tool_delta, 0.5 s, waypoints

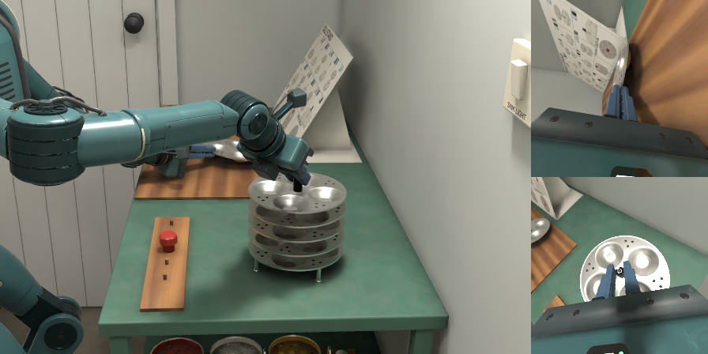R 63 459 1071, 44 70 56, 79 0 -61, 16. L -124 581 1492, 75 24 62, -19 97 -14, 3. Base. Camera 628, 1 40 92, 100 -2 0

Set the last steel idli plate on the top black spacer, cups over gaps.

R499500494500500500516 L511450482525504501497 B500500500
